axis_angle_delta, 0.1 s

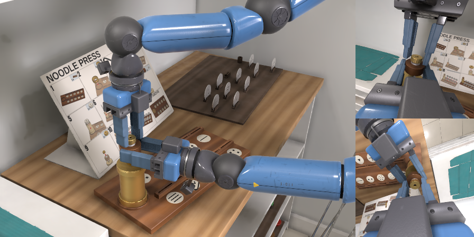R 613 142 201, 0 0 -100, 48 88 0, 35. L 612 141 166, 99 -14 2, -14 -99 0, 47. Base. Camera 384 842 670, 15 -85 -50, -98 -18 1

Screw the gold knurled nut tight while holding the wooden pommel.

right position: 0.2 0.0 -0.1; rotation: 0.00 0.00 1.00 25.0; gripper: 1.8
left position: 0.0 0.0 -0.9; rotation: 0.10 0.99 -0.03 1.3; gripper: 3.0
base: 0.0 0.0 0.0
